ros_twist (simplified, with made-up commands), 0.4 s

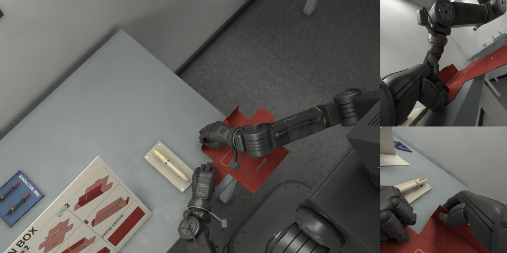R 426 67 39, 14 21 -97, 98 8 16, 0, tips 14 43 101, 17 53 105, 4 53 105, -11 52 102, -23 53 91. L 369 107 7, 31 -65 -69, -42 56 -71, 0, tips 18 -37 68, 15 -41 105, 5 -37 62, -9 -34 56, -19 -33 50. Base. Camera 162 405 1467, 23 -23 -95, -74 -68 -1

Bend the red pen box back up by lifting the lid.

right_twist: {linear: {x: -0.020, y: -0.001, z: 0.026}, angular: {x: -0.03, y: -0.18, z: -0.04}}
right_gripper: {position: 0.000}
right_thumb: {thumb_x: 0.000, thumb_y: 0.000, thumb_z: 0.000}
right_index: {index_x: 0.000, index_y: 0.000, index_z: 0.000}
right_middle: {middle_x: 0.000, middle_y: 0.000, middle_z: 0.000}
right_ring: {ring_x: 0.000, ring_y: 0.000, ring_z: 0.000}
right_little: {little_x: 0.000, little_y: 0.000, little_z: 0.000}
left_twist: {linear: {x: 0.000, y: 0.000, z: 0.000}, angular: {x: 0.00, y: 0.00, z: 0.00}}
left_gripper: {position: 0.000}
left_thumb: {thumb_x: 0.000, thumb_y: 0.000, thumb_z: 0.000}
left_index: {index_x: 0.002, index_y: 0.002, index_z: -0.003}
left_middle: {middle_x: 0.000, middle_y: 0.000, middle_z: 0.000}
left_ring: {ring_x: 0.000, ring_y: 0.000, ring_z: 0.000}
left_little: {little_x: 0.000, little_y: 0.000, little_z: 0.000}
cmd_vel: {linear: {x: 0.000, y: 0.000}, angular: {z: 0.000}}
